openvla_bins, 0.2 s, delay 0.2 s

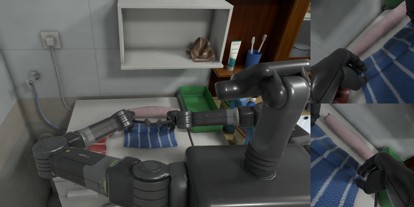R 76 117 1149, -5 66 75, -19 -74 64, 12, tips 15 34 124, 21 59 126, 4 61 126, -13 62 122, -29 66 111. L -118 119 1136, -4 66 75, -7 75 -66, 12, tips 15 -34 124, 21 -60 126, 4 -61 126, -13 -63 123, -28 -65 110. Base. Camera 786, 3 -82 -58

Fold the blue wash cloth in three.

128 128 127 120 128 127 79 128 129 128 128 127 127 128 127 128 128 129 128 128 129 128 128 128 128 120 128 127 79 128 127 128 128 129 128 128 129 127 128 128 128 128 128 128 128 128 128
